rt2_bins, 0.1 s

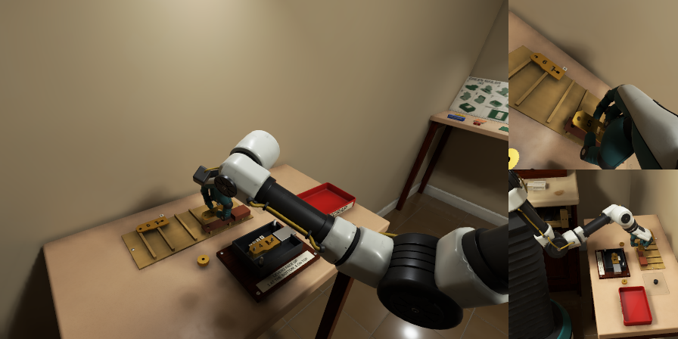R 541 -370 916, 0 1 -100, 90 -43 -1, 13, tips 17 27 107, 17 65 108, 7 45 64, -10 43 57, -22 41 52. Base. Camera 276 65 1313, 33 -82 -47, -90 -42 9

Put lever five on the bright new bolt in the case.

0 110 130 128 128 128 128 255 128 128 128 128 128 128 128 128 127 127 129 127 128 128 127 128 128 128
